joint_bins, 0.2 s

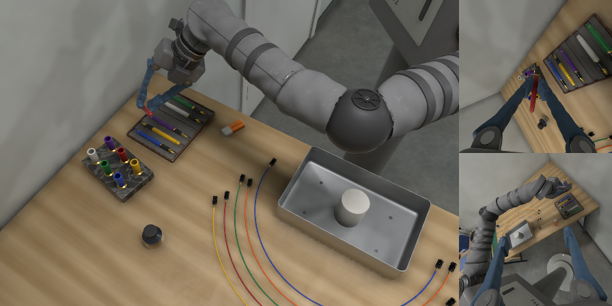R joints 98 39 -35 134 -117 117 40, 347 -69 438, 46 58 -67, 46 -80 -38, 124. L joints 93 20 -94 86 -148 86 -52, 715 42 147, 62 -2 -78, -77 15 -61, 10. Camera 666 651 836, -12 -53 -84, -97 23 0

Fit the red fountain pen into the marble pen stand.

128 128 128 128 128 128 128 255 136 122 116 121 128 128 105 16
